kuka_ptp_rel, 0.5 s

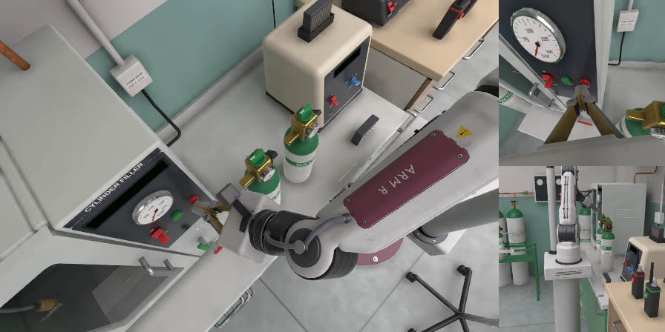R joints -79 20 102 -72 46 -75, 325 555 407, 77 32 -56, 38 -92 0, 0. Camera 128 520 904, 35 -18 -92, -69 -72 -12

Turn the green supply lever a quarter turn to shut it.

PTP_REL {A1 -5.70, A2 11.23, A3 -5.44, A4 -2.11, A5 2.69, A6 8.84}
GRIP(0.3)
